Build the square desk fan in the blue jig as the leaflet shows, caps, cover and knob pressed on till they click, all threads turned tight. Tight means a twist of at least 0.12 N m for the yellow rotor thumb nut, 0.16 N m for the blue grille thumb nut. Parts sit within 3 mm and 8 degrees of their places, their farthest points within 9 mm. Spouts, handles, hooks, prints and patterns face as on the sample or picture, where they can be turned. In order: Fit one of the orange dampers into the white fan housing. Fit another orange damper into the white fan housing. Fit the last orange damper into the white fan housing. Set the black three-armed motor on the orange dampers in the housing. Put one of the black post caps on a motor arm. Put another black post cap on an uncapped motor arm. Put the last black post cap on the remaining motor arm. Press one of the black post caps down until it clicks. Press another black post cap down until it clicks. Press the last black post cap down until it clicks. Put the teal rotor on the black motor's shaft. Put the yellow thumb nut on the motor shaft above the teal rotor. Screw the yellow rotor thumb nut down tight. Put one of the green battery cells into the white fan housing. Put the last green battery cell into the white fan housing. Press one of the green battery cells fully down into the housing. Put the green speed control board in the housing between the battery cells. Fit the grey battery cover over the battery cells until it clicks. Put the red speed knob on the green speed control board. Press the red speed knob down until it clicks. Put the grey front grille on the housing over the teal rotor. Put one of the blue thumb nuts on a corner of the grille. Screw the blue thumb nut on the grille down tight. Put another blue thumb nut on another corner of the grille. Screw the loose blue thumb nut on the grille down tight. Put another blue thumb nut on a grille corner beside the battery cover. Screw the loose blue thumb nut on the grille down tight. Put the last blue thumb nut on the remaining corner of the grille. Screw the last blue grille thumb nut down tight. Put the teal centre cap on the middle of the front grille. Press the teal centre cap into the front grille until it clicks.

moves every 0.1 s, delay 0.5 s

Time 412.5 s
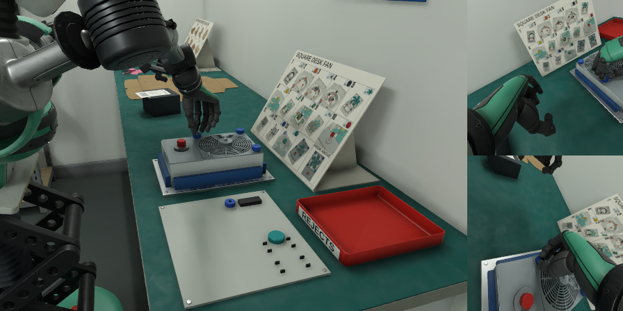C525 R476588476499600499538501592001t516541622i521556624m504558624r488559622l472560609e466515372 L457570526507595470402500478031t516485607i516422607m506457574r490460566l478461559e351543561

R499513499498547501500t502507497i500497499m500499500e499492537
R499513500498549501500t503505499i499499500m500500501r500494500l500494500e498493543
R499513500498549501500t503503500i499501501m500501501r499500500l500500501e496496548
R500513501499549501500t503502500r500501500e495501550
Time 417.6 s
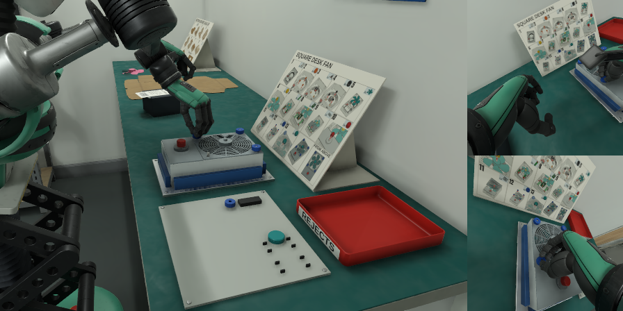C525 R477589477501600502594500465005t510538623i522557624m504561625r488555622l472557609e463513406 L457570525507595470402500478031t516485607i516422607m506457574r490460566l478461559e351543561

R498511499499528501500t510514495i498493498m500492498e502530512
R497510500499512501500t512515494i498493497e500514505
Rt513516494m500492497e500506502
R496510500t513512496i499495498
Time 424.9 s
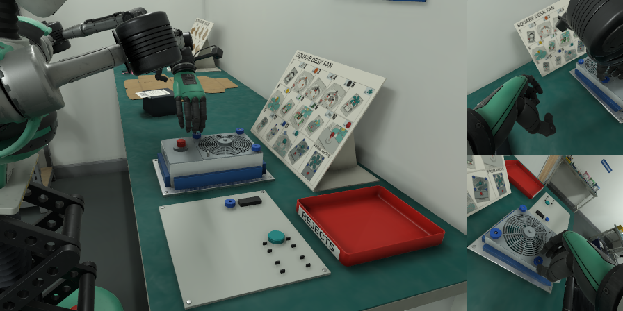C525 R477586477500600501535501406026t515526624i521568625m504568625r487568622l472570609e463527418 L457570526507595470402500478031t516485607i516422607m506457574r490460566l478461559e351543561

R507501477500469500500e508492458
R507500478500468500500e506493455
R507500478500468500500e504495453
R507502477500468500500e501497452
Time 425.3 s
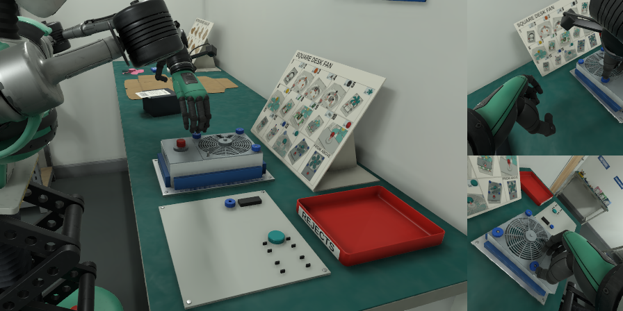C525 R478584473500600501555501416036t515521624i521572625m504572625r487573622l472574609e465521411 L457570526507595470402500478031t516485607i516422607m506457574r490460566l478461559e351543561

R508501477500468500500
R508502478500468500500
R509502478500469500500
R509502478500469500500
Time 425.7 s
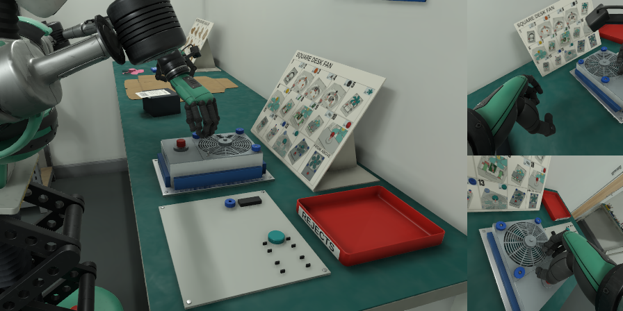C525 R481584464500600501585501448036t515521624i521572625m504572625r487573622l472574609e468517394 L457570526507595470402500478031t516485607i516422607m506457574r490460566l478461559e351543561

R508502478500468500500
R508504478500468500500e483515449
R509505478500468500500e481517454
R509506479500468500500e480518459
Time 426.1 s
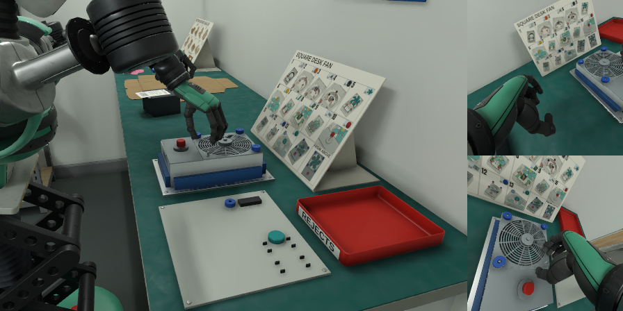C525 R484585455499600501600501491036t515521624i521572625m504572625r487573622l472574609e467517373 L457570526507595470402500478031t516485607i516422607m506457574r490460566l478461559e351543561

R509507479500468500500e480518464
R509510479500468500500
R510510479500468499500
R509513479500467500500
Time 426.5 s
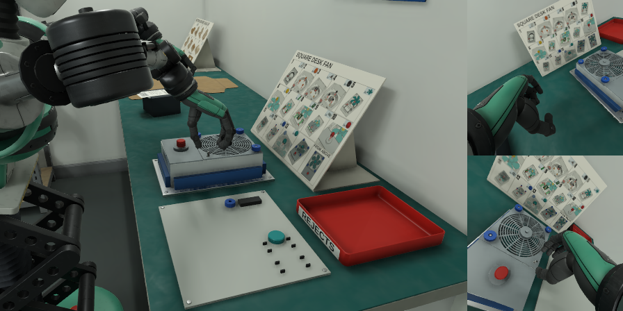C525 R487586446498600501594501535036t515521624i521572625m504572625r487573622l472574609e462523352 L457570525507595470402500478031t516485607i516422607m506457574r490460566l478461559e351543561

R509514480500467500500
R509515480500467500500
R509515480500467499500
R508514481500468499500
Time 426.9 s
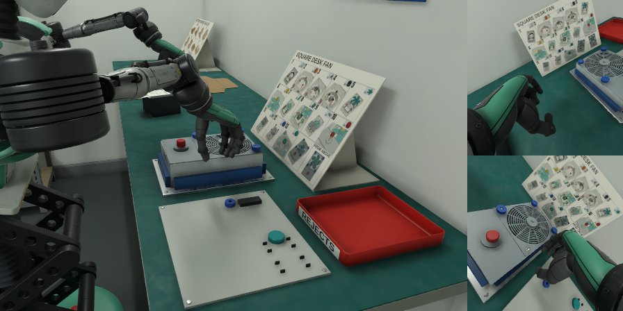C525 R491589438498600500569501572036t515521624i521572625m504572625r487573622l472574609e455530337 L457570525507595470402500478031t516485607i516422607m506457574r490460566l478461559e351543561

R507514481500469500500e506505505
R506513484500473500500
R506511488500479500500
R504508493500486500500
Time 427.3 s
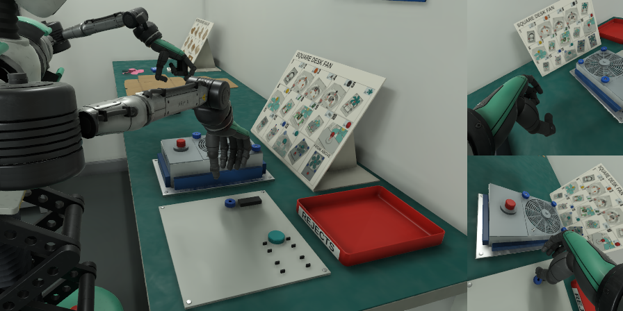C525 R495594429498600500530500595036t515521624i521572625m504572625r487573622l472574609e451537332 L457570525507595470402500478031t516485607i516422607m506457574r490460566l478461559e351543561

R502506495500492500500
hold
hold
hold
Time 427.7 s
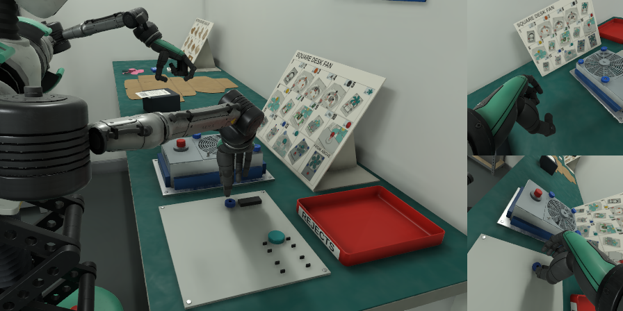C525 R498600422499600500489500599036t515521624i521572625m504572625r487573622l472574609e453540333 L457570525507595470402500478031t516485607i516422607m506457574r490460566l478461559e351543561

hold
hold
R500503500
R500507500500499500500
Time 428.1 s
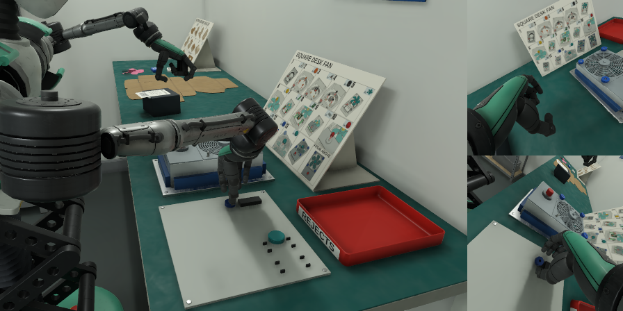C525 R499602420499600500476500597036t515521624i521572625m504572625r487573622l472574609e455541335 L457570525507595470402500478031t516485607i516422607m506457574r490460566l478461559e351543561

R500511500
R500512500
R500510500
R500506500
hold
R500501500
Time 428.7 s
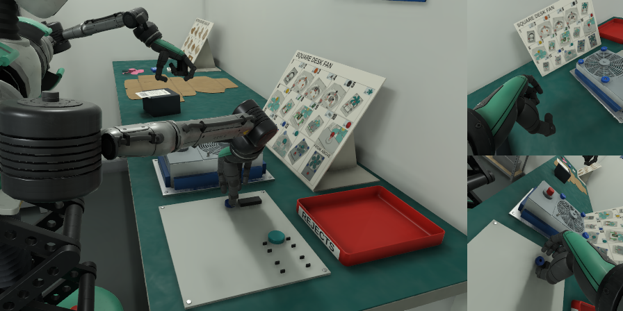C525 R499604420499600500475500597036t515521624i521572625m504572625r487573622l472574609e455542335 L457570525507595470402500478031t516485607i516422607m506457574r490460566l478461559e351543561

hold
hold
Rt500505500i500496500m500495500r500494500l500495500
hold
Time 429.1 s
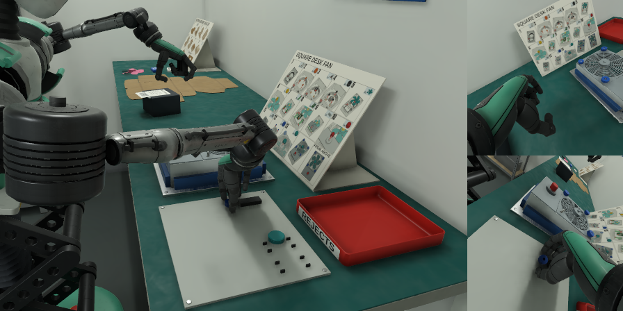C525 R499608420499600500475500597036t515521624i521572625m504572625r487573622l472574609e455543336 L457570525507595470402500478031t516485607i516422607m506457574r490460566l478461559e351543561

Ri500496500m500495500r500494500l500495500
Rt500503500i500495500m500495500r500494500l500495500
Rt500503500m500495500r500494500l500495500
Rt500503500i500495500m500495500r500499500l500494500
Rt500503500i500495500m500495500r500500499l500494500
Rt500504500i500495500m500495500l500494500
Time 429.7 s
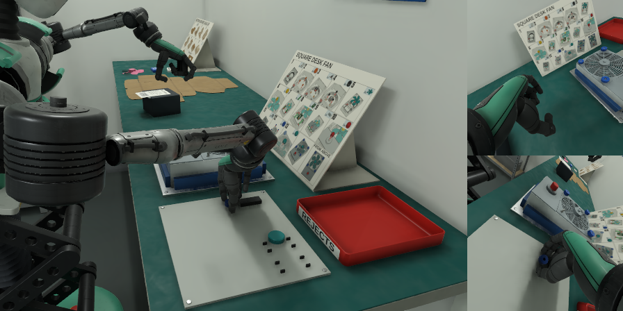C525 R499608420499600500475500597029t515525624i521570625m504568625r487568622l472571609e455543336 L457570526507595470402500478031t516485607i516422607m506457574r490460566l478461559e351543561

Rt500499500i500495500m500499500l500494500
Rt500502500i500499500l500497500
Rt500507498i500498499m500499499
Rt501512497i500496498m500497499r500499500
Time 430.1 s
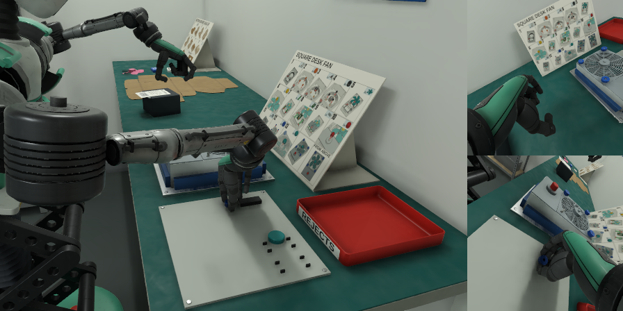C525 R499608420499600500475500597020t515528624i521565625m504563625r487565622l472565609e455543336 L457570526507595470402500478031t516485607i516422607m506457574r490460566l478461559e351543561

R500499500t501510497
R500498500t500507499m500496499
R499494501500501499500r500498500
R498488503500502499500
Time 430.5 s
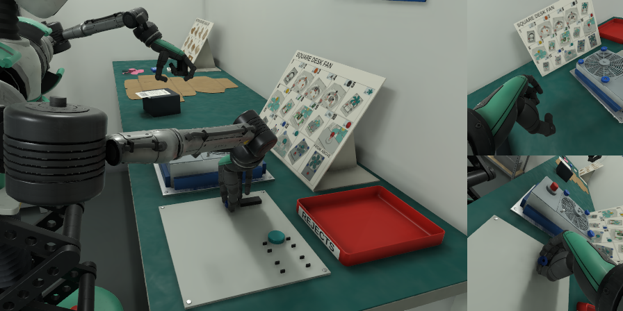C525 R499608420499600500475500597018t515528625i521561626m504561626r487565622l472557609e455543336 L457570526507595470402500478031t516485607i516422607m506457574r490460566l478461559e351543561

R496480508500505500500t500508498
R492473516500509500500e498488499
R487468525500515500500
R483464535500521500500r500499500
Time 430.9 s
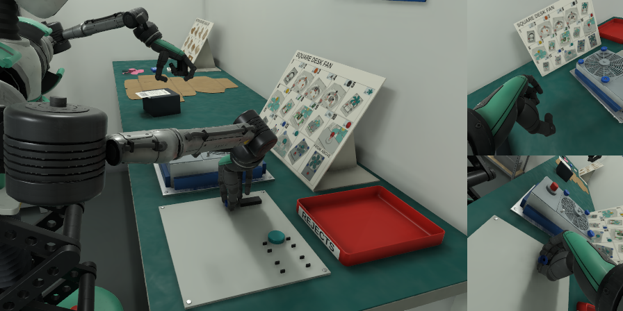C525 R499608420499600500475500597016t515530624i522562625m504560626r487565622l472558609e455542336 L457570526507595470402500478031t516485607i516422607m506457574r490460566l478461559e351543561

R480467541500525500500t500508498i499495499
R479472543500526500500t501510497m501496498r500498500e507477512
R481482538500524501500t501511497i499494498e508478516
R484490531501519501500e508481517
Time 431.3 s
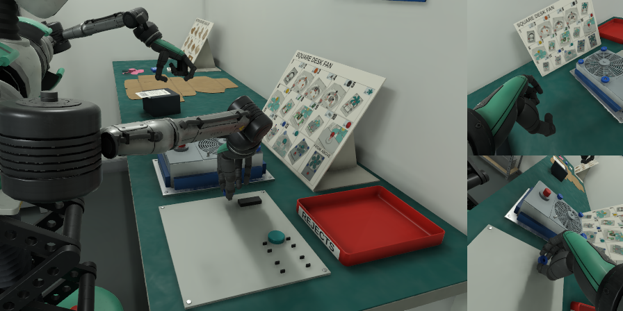C525 R497599424500600500484500599016t515530624i522561625m504560626r487563622l472558609e454538335 L457570525507595470402500478031t516485607i516422607m506457574r490460566l478461559e351543561

R489499520501513500500t500510497m500495498r500498499e506487514
R495501511501507500500e503493507
R498503504500503500500
R499502501
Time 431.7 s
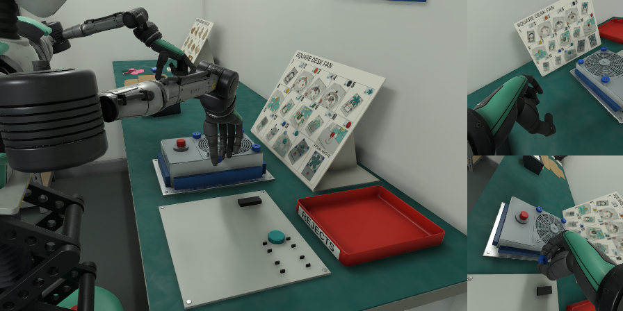C525 R490588438500600499513501599016t516530624i521562625m504560626r487562622l472558609e456533338 L457570525507595470402500478031t516485607i516422607m506457574r490460566l478461559e351543561

hold
hold
hold
hold
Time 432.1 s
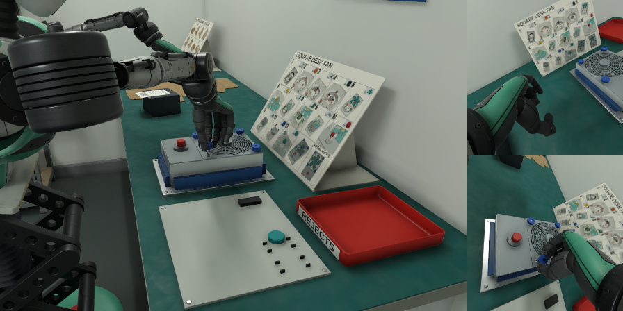C525 R485586448499600500533500594015t516531624i521562625m504560626r487560621l472558609e458527343 L457570526507595470402500478031t516485607i516422607m506457574r490460566l478461559e351543561

hold
R501501500
R501503501
R501504501
R500505500
R500506500
R499505500
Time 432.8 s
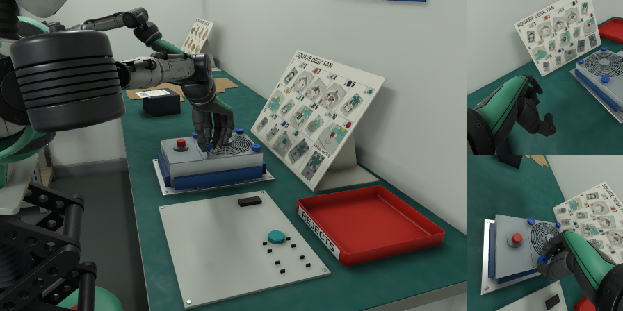C525 R485587448499600500533501594015t516531624i521562625m504560626r487560621l472558609e458527343 L457570526507595470402500478031t516485607i516422607m506457574r490460566l478461559e351543561

R499503500
Rt499510497
R500500500
hold
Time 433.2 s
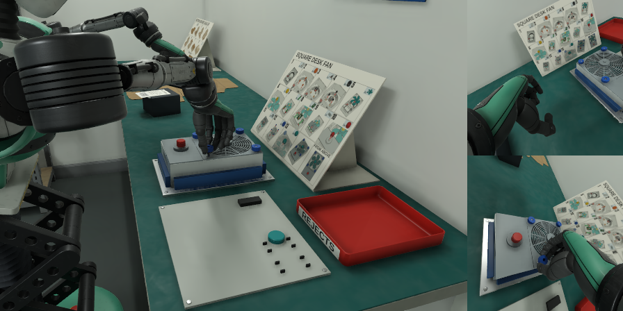C525 R486588448499600500533501594015t516531624i521562625m504560626r487560621l472558609e459527344 L457570526507595470402500478031t516485607i516422607m506457574r490460566l478461559e351543561

hold
Rt500508498i500496499m500496498
Rt500503500i500499500m500499500
Rt500499500i500501500m500501500r500501500
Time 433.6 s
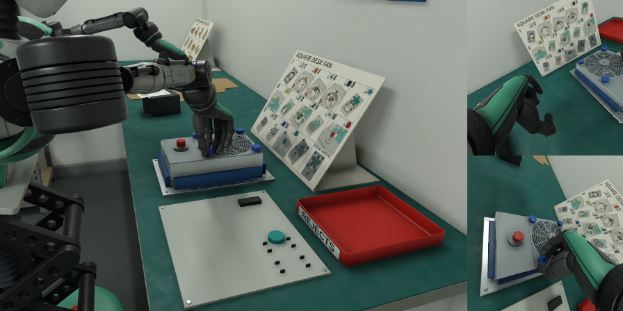C525 R485590448499600500533501594015t515531624i521562625m504560626r487560621l472558609e459528344 L457570526507595470402500478031t516485607i516422607m506457574r490460566l478461559e351543561

Rt500499500i500501500m500501500r500502500l500502500
Rt500498500i500502500m500502500r500503500l500503500
Rt500498500i500502500m500503500r500503500l500504500
Rt500496500i500504500m500504500r500504500l500504500
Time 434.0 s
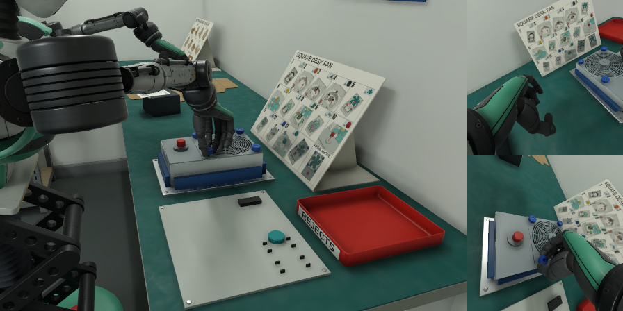C525 R485590448499600500533501594016t515530624i521562625m503560626r487560621l472558609e459528344 L457570526507595470402500478031t516485607i516422607m506457574r490460566l478461559e351543561

Rt500498500m500506500r500504500l500505500
Rm500504500r500504501l500509500
hold
R496500501
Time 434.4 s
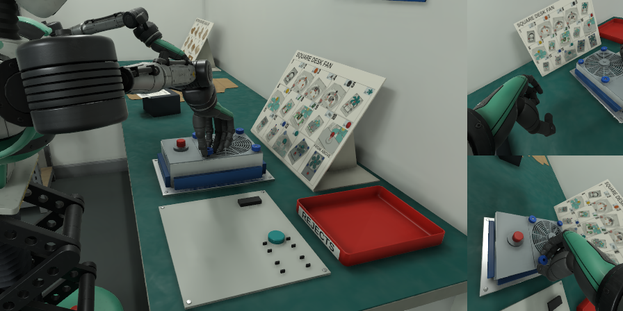C525 R485590448499600500533501594021t515528624i521564625m503563626r487563621l472560609e459528344 L457570526507595470402500478031t516485607i516422607m506457574r490460566l478461559e351543561

R478501505r500501500
R463502508
R473501502
R499500492
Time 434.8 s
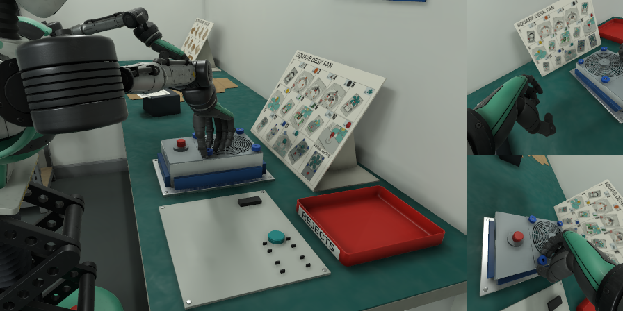C525 R485590448499600500533501594027t515526624i521567625m503568626r487567621l472568610e459528344 L457570526507595470402500478031t516485607i516422607m506457574r490460566l478461559e351543561

R528500484e495505492
R544500483e497504494
R543501489
R528501498500501500500m500495498
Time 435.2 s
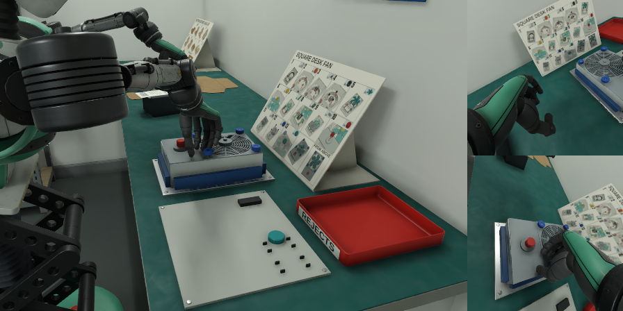C525 R475590450499600500533501594027t515526624i521567625m503568626r487568622l472571609e459527344 L457570526507595470402500478031t516485607i516422607m506457574r490460566l478461559e351543561

R498500508
R473499515
R457499515
R457499510m500501501e499492502
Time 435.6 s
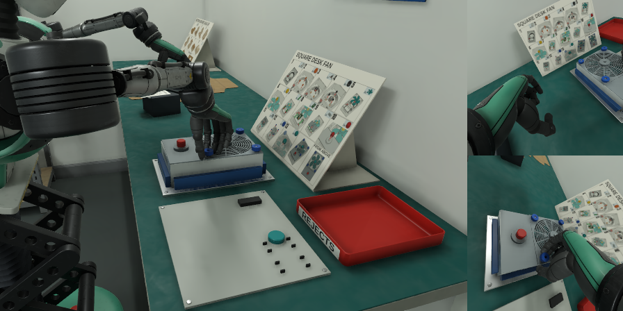C525 R488590445499600500533500594029t515526624i522571626m503569626r487569622l472571609e458529342 L457570526507595470402500478031t516485607i516422607m506457574r490460566l478461559e351543561

R477500499e496495496
R502500490
R529500485
R544500484
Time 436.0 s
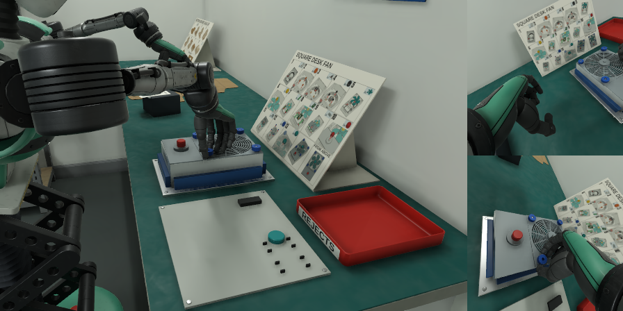C525 R484590449499600500534501594027t515526624i521568625m504567625r487568622l472571609e459528344 L457570525507595470402500478031t516485607i516422607m506457574r490460566l478461559e351543561

R543501489r500495499
R527501497m500495498
R499500508m500498499
R473499515r500501500e503491509
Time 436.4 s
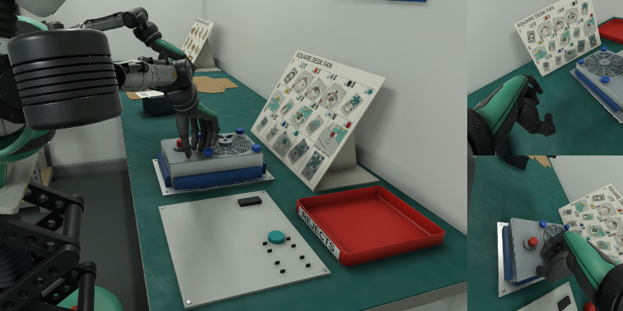C525 R477590448499600500533500594027t515526624i521568625m504568626r488571622l472571609e458526343 L457570526507595470402500478031t516485607i516422607m506457574r490460566l478461559e351543561

R457499516e501490506
R457500510m500501500e499492502
R477501499e497499496
R502499489e494502491
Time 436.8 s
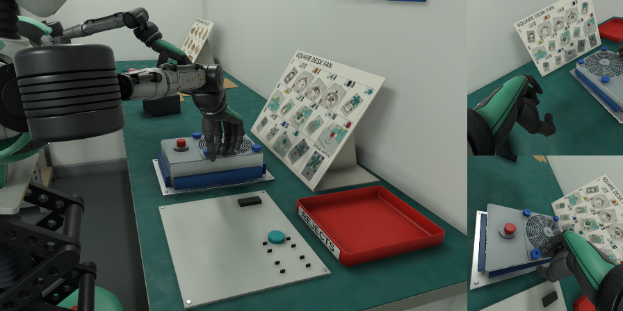C525 R491590445499600500534500594027t515526624i521568626m504568625r487568621l472571609e459529343 L457570525507595470402500478031t516485607i516422607m506457574r490460566l478461559e351543561

R528500484
R544500484r500499500
R543501489r500494499
R528501497m500495499r500498500
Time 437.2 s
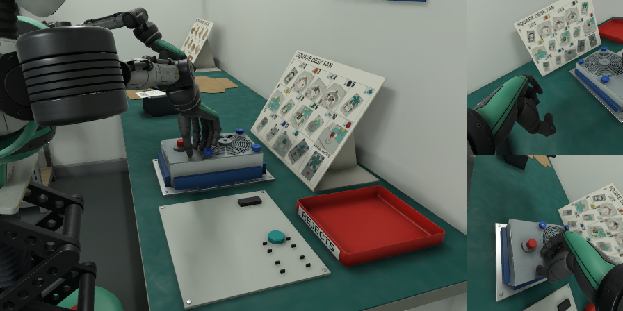C525 R475591450499600500534501594027t515526624i521568625m504568625r487569621l472571609e459526345 L457570526507595470402500478031t516485607i516422607m506457574r490460566l478461559e351543561

R499500508
R473499516m500499500e503490509
R457499516
R457499510
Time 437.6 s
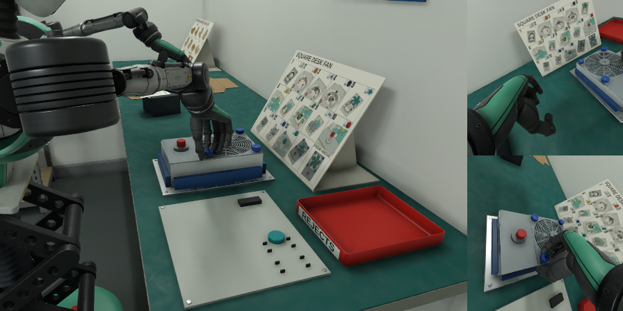C525 R488590445499600500534500594029t515526624i522571626m504569625r488569622l472571609e458529342 L457570526507595470402500478031t516485607i516422607m506457574r490460566l478461559e351543561

R476500499
R502500489
R529500484
R544500484
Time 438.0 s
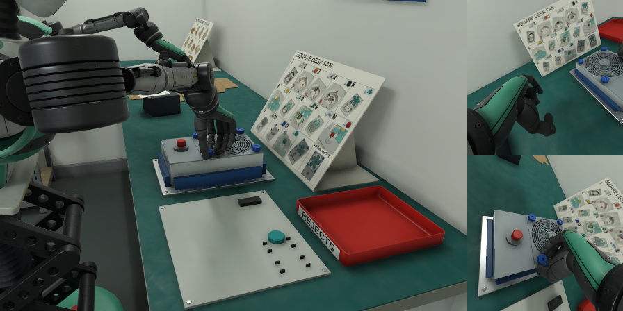C525 R482591450499600500534500594027t515526624i521568625m504567625r488568622l472571609e459526345 L457570526507595470402500478031t516485607i516422607m506457574r490460566l478461559e351543561

R542501489e501503500
R528501497
R499500508
R473499516
